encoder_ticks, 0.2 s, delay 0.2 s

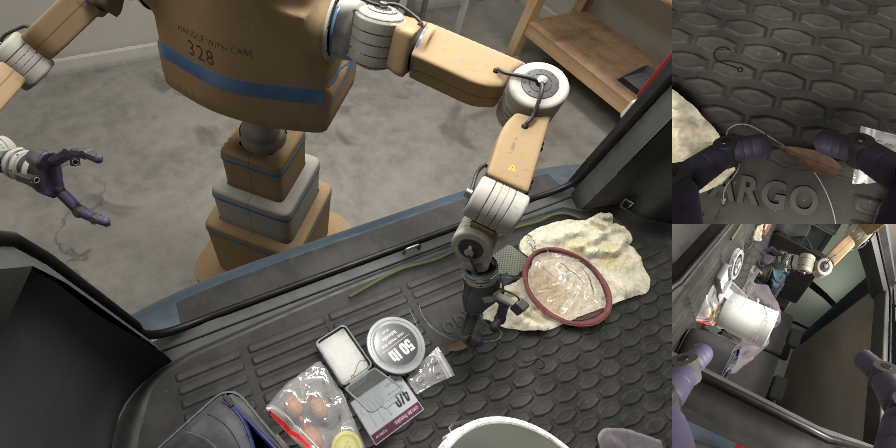R joints 51 38 -45 79 -55 46 11, 432 -91 217, -4 100 -1, -41 -1 91, 112, tips 0 -65 146, 0 64 147. L joints 105 84 -122 95 -59 -30 -113, 352 664 59, 26 45 -86, 86 -51 0, 30, tips 0 29 131, 0 -17 131. Torso joints 445. Camera 726 440 800, -55 -16 -82, -36 93 6
2623,2476,1535,2942,1417,2576,2168,112,0,-65,146,0,64,147,3245,3002,660,3129,1371,1711,764,30,0,29,131,0,-17,131,445

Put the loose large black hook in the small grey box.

2623,2476,1534,2941,1416,2577,2168,112,0,-65,146,0,64,147,3216,3039,675,2897,1462,1868,536,18,0,19,130,0,-15,130,445
